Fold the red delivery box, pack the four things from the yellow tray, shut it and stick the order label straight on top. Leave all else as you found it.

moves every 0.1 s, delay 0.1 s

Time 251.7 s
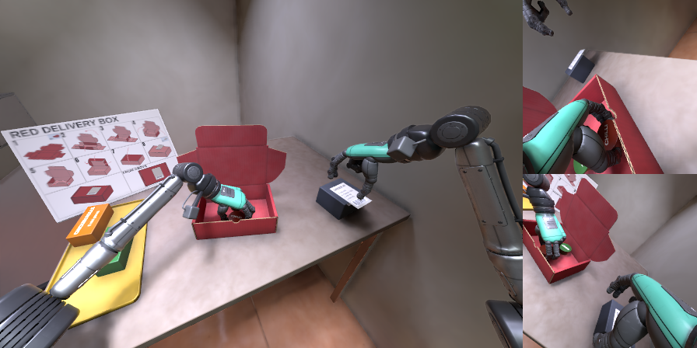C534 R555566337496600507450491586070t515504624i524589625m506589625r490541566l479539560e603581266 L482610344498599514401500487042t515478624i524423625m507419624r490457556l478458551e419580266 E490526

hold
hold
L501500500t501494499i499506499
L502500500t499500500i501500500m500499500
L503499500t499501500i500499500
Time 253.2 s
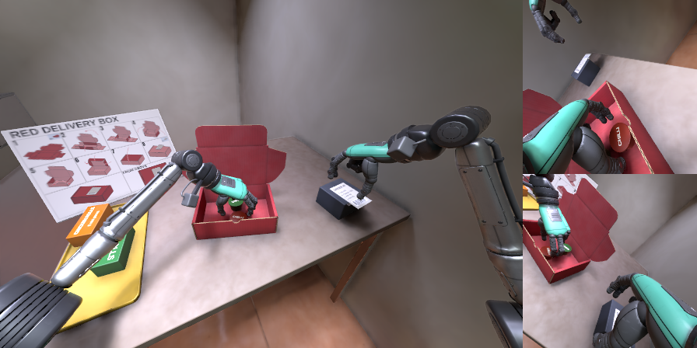C534 R555566337496600507450491586070t515504624i524589625m506589625r490541566l479539560e603581266 L483599345498599514401500487066t515493624i524413625m507411625r490459562l478460556e419576269 E490526

L497457499r500500502
L498471499r500500502l501500501
L499488499
L500499500
Ll500501501
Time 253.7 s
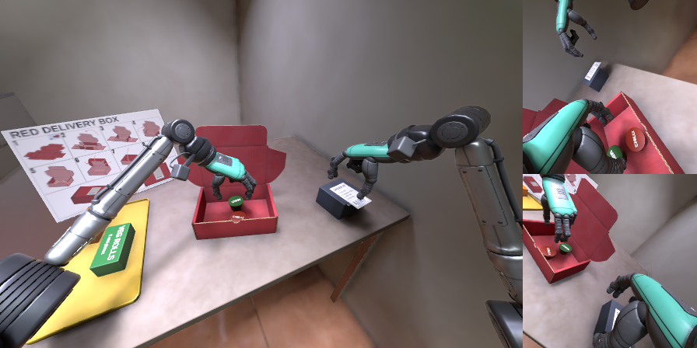C534 R555566337496600507450491586070t515504624i524589625m506589625r490541566l479539560e603581266 L482584344498599514401500487066t515493624i524413625m507412625r490459565l479460559e419570273 E490526

hold
hold
L478500498500499500500t500506500i499495500m500495500
L456501497500498500500t500508500i499492500m500492500
L442502497500497500500i500493500
L443502497500497500500
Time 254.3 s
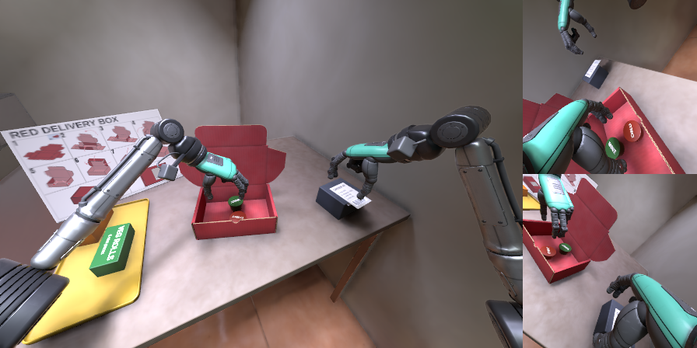C534 R555567337495600507450491586070t515504624i524589625m506589625r490541566l479539560e603581266 L471584344498599514401500485077t514499624i523407625m507407625r490459566l478461560e411571269 E490526

L444502497500497500500
L445502496500497500500
L445502497500497500500
L444502497499497500500
L444502497499497501500
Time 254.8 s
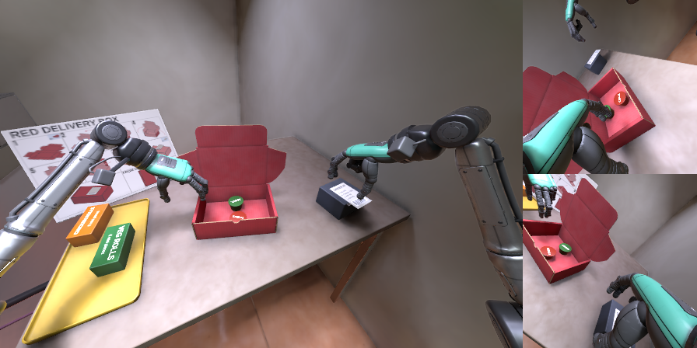C534 R555566337495600507450491586070t515504624i524589625m506589625r490541566l479539560e603581266 L445585342498599514402501481081t514501624i524405625m507405625r490459566l478461560e401571261 E490526

L445501496500497501500
L445502496500497500500
L445502497500497500500
L445502497e486488492
L445501497500498501500
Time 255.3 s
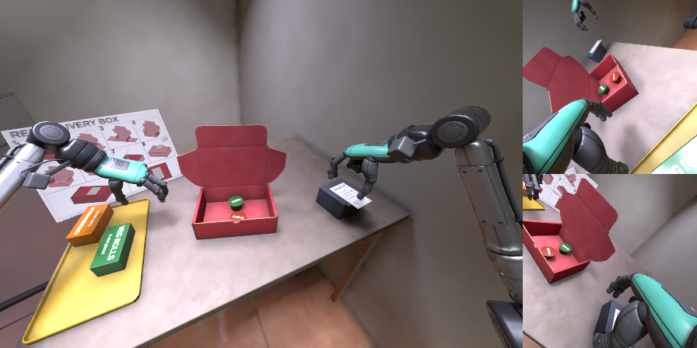C534 R555566337495600507450491586070t515504624i524589625m506589625r490541566l479539560e603581266 L414586341497599514403501475081t514501624i524405625m507405625r490459566l478461560e392566254 E490526

L444501497500497501500
L445501497500497500500
L446502497500497500500
L447504497500497500500
L457513497500497501500
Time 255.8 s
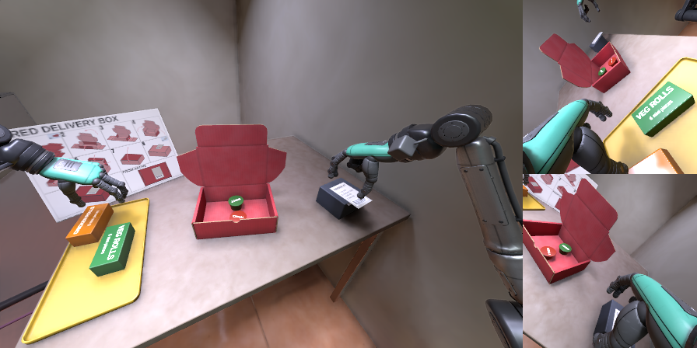C535 R555566337495600507450491586070t515504624i524589625m506589625r490541566l479539560e603581266 L385587339497599513404501471081t514501624i524405625m507405625r490459566l478461560e389559254 E490526

L470522498
L485518499
L495507500
hold
hold
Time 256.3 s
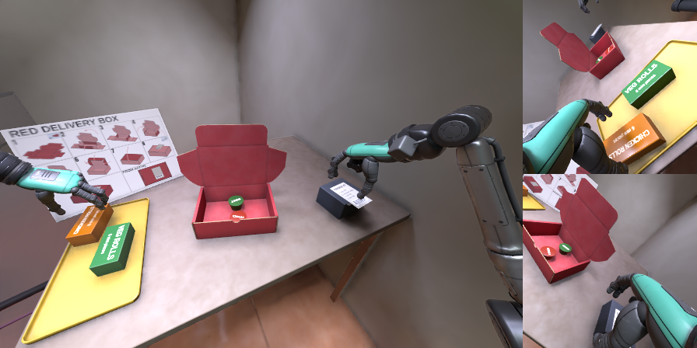C535 R555566337496600507450491586070t515504624i524589625m506589625r490541566l479539560e604581266 L374594338496599513405500469081t514501624i524405625m507405625r490459566l478461560e389557256 E490526

hold
hold
L500510499
L500519499500501500500
L500522499
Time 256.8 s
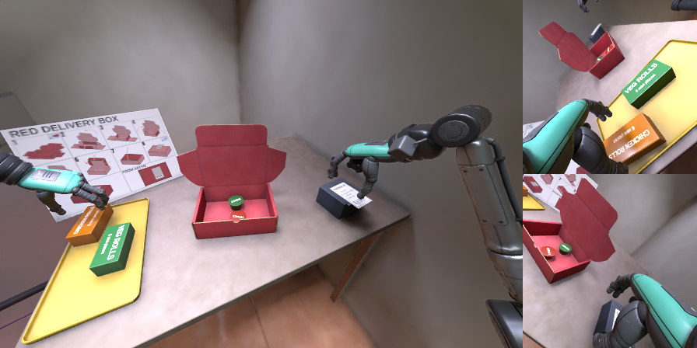C535 R555566337495600507450491586070t515504624i524589625m506589625r490541566l479539560e603581266 L374596338495599513405500469081t514501624i524405625m507405625r490459566l478461560e390559255 E490526

L500518500500501500500
L500516500
L500516500
L500516499
L500515499
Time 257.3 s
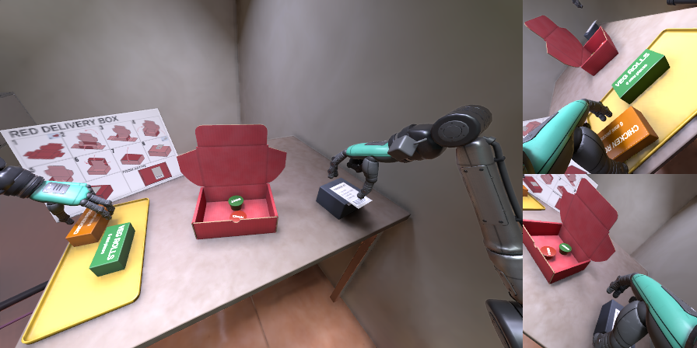C535 R555566337496600507450491586070t515504624i524589625m506589625r490541566l479539560e603581266 L374605338496599513405500470081t514501624i524405625m507405625r490459566l478461560e391561256 E490526

L500509500
hold
L500500500
hold
Lt501497500i500503500m500503500
Lt501495500i500505500m500505500
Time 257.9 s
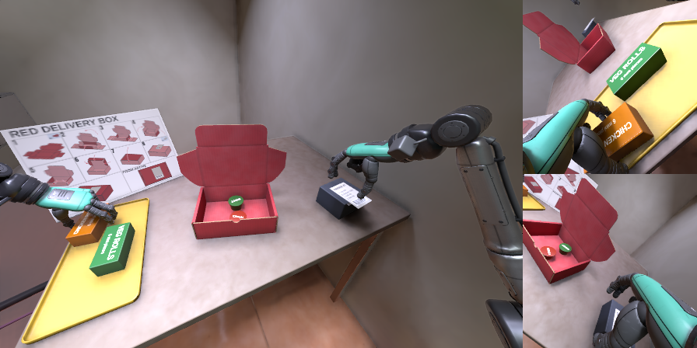C535 R555566337496600507450491586070t515504624i524589625m506589625r490541566l479539560e603581266 L374609338496599513405500470081t514501624i524405625m507405625r490459566l478461560e391562256 E490526

Lt500495500i500505500
Lt500495500i500505500m500505500
Lt500495500i500505500m500505500
Lt500495500i500505500m500505500
Lt500495500i500505500m500505500
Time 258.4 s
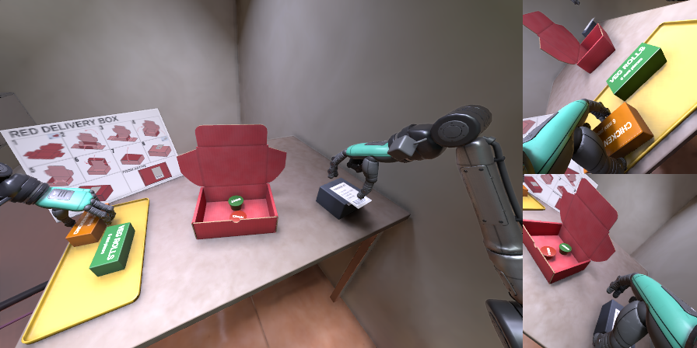C535 R555566337496600507450491586070t515504624i524589625m506589625r490541566l479539560e603581266 L374609338496599513405500470064t515493624i524414625m507413625r490459566l478461560e391562256 E490526

Lt500495500i500505500m500505500
Lt500495500i500505500m500505500
Lt500501500i500505500m500505500
Lt500501500i500501500m500505500
Lt500495500i500502500m500502500
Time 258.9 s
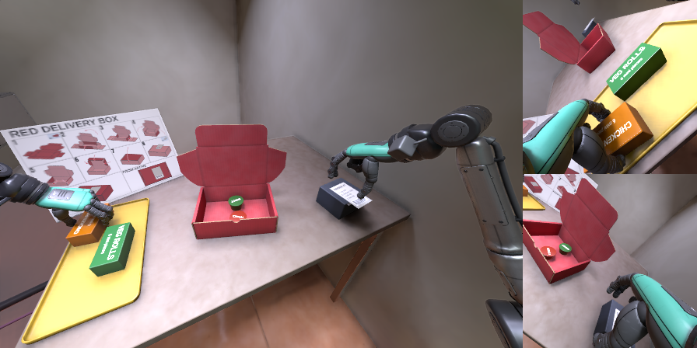C535 R555566337496600507450491586070t515504624i524589625m506589625r490541566l479539560e603581266 L374609338496599513405500470056t515491624i524420625m507420625r490459566l478461560e391562256 E490526

Lt501487499i499504499m500502499r500500498l501499498
Lt501482499i499506500m499504499r500500497
Lt501484499m499505499l501499497
Lt501485498i500509499m500508498r500500497
Lt500486498r500500497l500500498
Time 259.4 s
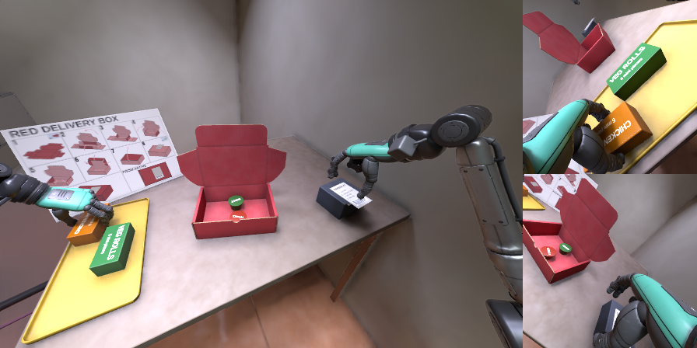C535 R555566337496600507450491586070t515504624i524589625m506589625r490541566l479539560e603581266 L374609338496599513405500470053t515487625i524419626m506419625r490459562l479460557e391562256 E490526

Ll500500498
Lt500485498r500500497l500500498
hold
Lt501485498m499507499r500499497l500499498
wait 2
L500487500t502485498r500499498l500499498
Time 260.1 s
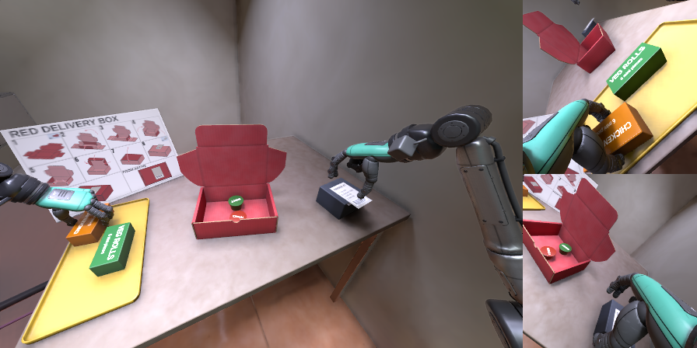C535 R555566337496600507450491586070t515504624i524589625m506589625r490541566l479539560e603581266 L374609338496599513405500470052t514488624i524420625m506420625r490459558l478459553e391562256 E490526

L500474500
L500460500
L502454499
L508453500
L517459502500501500500e497490499
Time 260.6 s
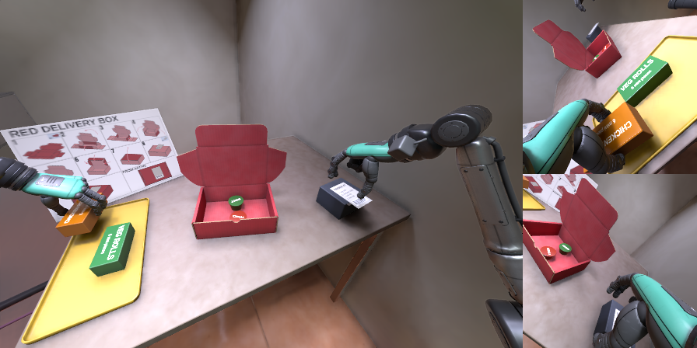C535 R555566337496600507450491586070t515504624i524589625m506589625r490541566l479539560e603581266 L375593338496599513405500470052t515488624i524420625m506420625r490458556l478458551e389557256 E490526

L532473504e498500497
L546486505500502499500
L554496505500503499500
L557497506500503500500
L558498506500502500500
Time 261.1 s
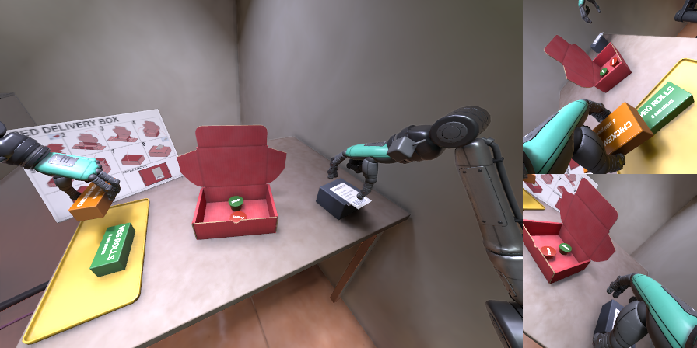C534 R555567337496600507450491586070t515504624i524589625m506589625r490541566l479539560e603581266 L395583341496599514404500473052t515488624i524420625m506420625r490458556l478458551e390562255 E490526

L558498506500502499500
L557498506500502499500
L557498506500503499500
L557497506500503500500
L557497506500502500500
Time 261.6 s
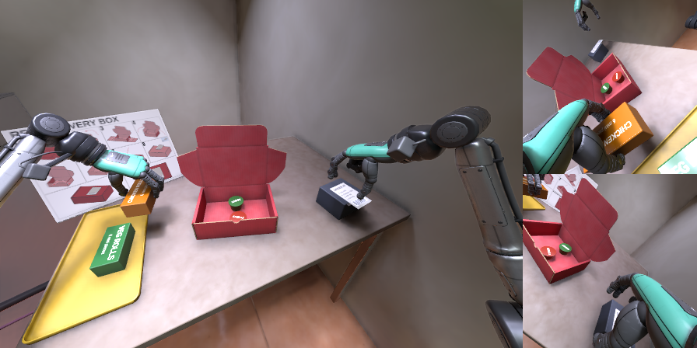C534 R555566337496600507450491586070t515504624i524589625m506589625r490541566l479539560e603581266 L425583344497599514403500477052t515488624i524420625m506420625r490458556l478458551e397567260 E490526

L557497506500502500500e517502515
L557498506500503499500
L557497506500503499500
L558497507
L557498506500502500500
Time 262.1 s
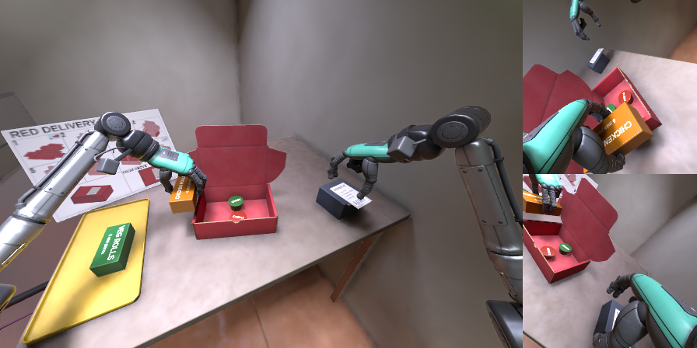C534 R555566337496600507450491586070t515504624i524589625m506589625r490541566l479539560e603581266 L454582347497599513402500481052t515488624i524420625m506420625r490458556l478458551e408568268 E490526

L557498506500503500500t500484498i499508499r499499500
L557497506
L557497506501502499500
L557497506501502499500
L554498505500503500500
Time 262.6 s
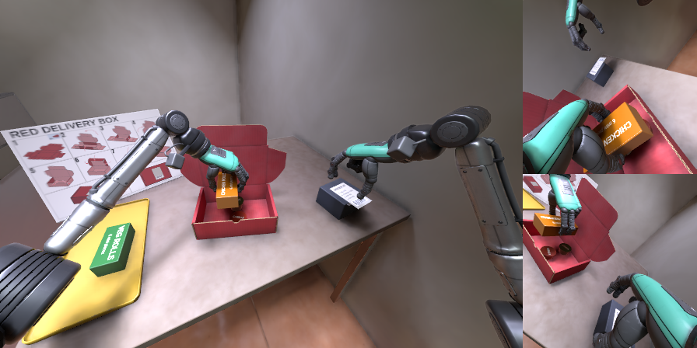C534 R555566337496600507450491586070t515504624i524589625m506589625r490541566l479539560e603581266 L483581350498599513401500485052t515488624i524420625m506420625r490457556l478458551e425566277 E490526

L535498503
L513499501
L499499500
L498499499501500499500
hold
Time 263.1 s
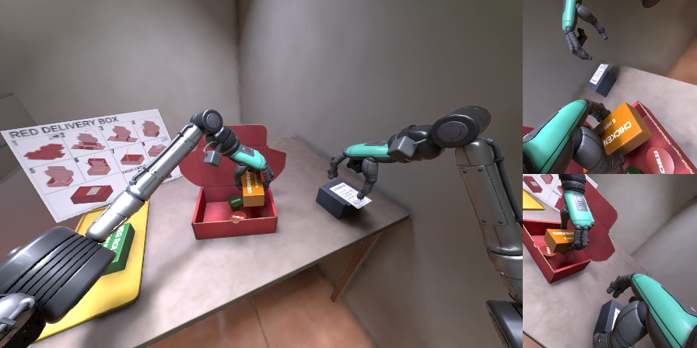C534 R555566337496600507450491586070t515504624i524589625m506589625r490541566l479539560e603581266 L495581351498599513401500487052t515488624i524420625m506420625r490457556l478458551e431564280 E490526

L500499500
L500500501500500499500
L501507505501500492500
L502516510502500486500
L501521511502499484500
